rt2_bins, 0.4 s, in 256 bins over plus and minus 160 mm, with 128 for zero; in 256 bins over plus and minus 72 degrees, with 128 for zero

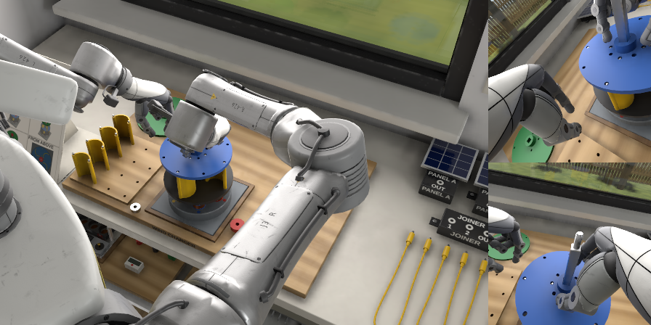R 503 327 205, -11 41 -91, 97 24 -1, 26, tips 14 20 134, 16 79 136, 7 46 78, -11 43 70. L 487 465 155, -1 -9 -100, -98 20 -1, 9, tips 16 -33 134, 17 -68 136, 7 -47 80, -11 -43 71. Camera 39 -471 1086, 42 56 -72, 80 -60 0

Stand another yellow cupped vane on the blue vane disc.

0 132 76 132 120 126 140 198 128 130 128 128 127 128 128 128 129 128 128 129 78 163 124 132 126 158 234 128 128 128 128 128 128 128 128 128 128 128 128
